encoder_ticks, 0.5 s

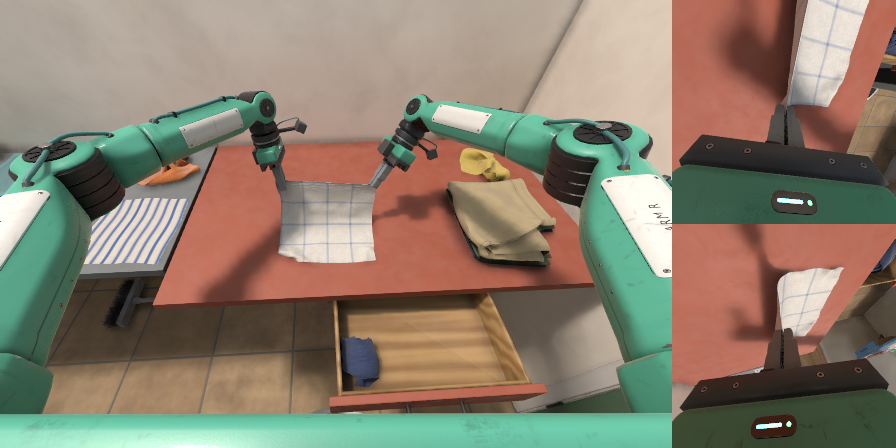R joints 91 20 -109 49 140 -80 99, 724 -110 957, -30 51 -80, -95 -25 20, 2. L joints 86 23 -92 60 103 -88 -52, 718 148 952, -19 -18 -96, -98 -2 20, 2. Torso joints 655. Base. Head 0 48. Camera 137 0 1444, 66 0 -75, 0 -100 0
3080,2274,805,2610,3641,1136,3170,2,3027,2314,1005,2731,3225,1049,1455,2,655,0,0,2048,2047,2595

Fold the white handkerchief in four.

3068,2255,809,2567,3642,1118,3154,4,3021,2300,1006,2698,3224,1045,1437,0,655,0,0,2048,2046,2595
